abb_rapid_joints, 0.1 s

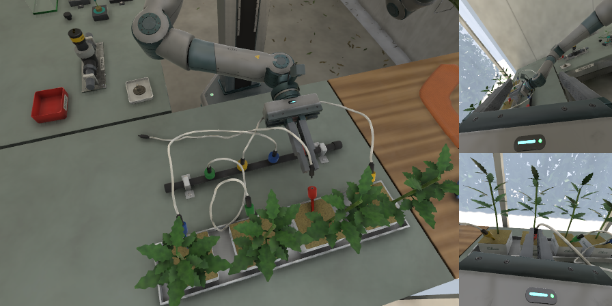R joints 62 36 -77 96 -13 -65 -89, 858 -229 157, 98 -12 -18, -13 -99 -5, 9. L joints 45 26 -16 115 -80 74 -43, 564 41 355, 6 -98 -19, -95 0 -31, 128. Torso joints 732. Camera 1051 -488 676, -47 17 -87, 33 94 1
T_ROB_R: MoveAbsJ [61.8,35.9,-77.1,95.6,-12.5,-64.6,-89.5], vmax, fine, tool0;
T_ROB_R: g_MoveTo 9.3;
T_ROB_L: MoveAbsJ [45.3,26.1,-15.8,114.5,-79.5,74.2,-43.2], vmax, fine, tool0;
T_ROB_L: g_MoveTo 128.0;
Set_torso [732.3];

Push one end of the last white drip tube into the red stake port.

T_ROB_R: MoveAbsJ [61.5,35.1,-77.1,93.0,-13.1,-62.8,-88.9], vmax, fine, tool0;
T_ROB_R: g_MoveTo 0.4;
